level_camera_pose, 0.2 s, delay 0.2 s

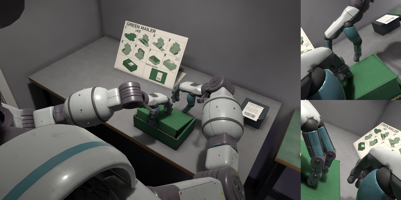R 157 796 883, -25 96 11, -56 -23 80, 49, tips 21 24 153, 30 94 155, 6 94 154. L 60 788 780, 15 99 4, -61 13 -78, 84, tips 21 -8 153, 30 -111 155, 6 -114 154. Base. Camera 900, 1 66 75, 100 -2 0
R539699471475596511444477580049t500500500i500500500m500500500 L515697445515599504439513422084t500500500i500500500m500500500 B500500500

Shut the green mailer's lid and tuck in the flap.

R538701470474596511445476580056t507493502 L514700444511599497439504421104t500510500i500493500m500487500
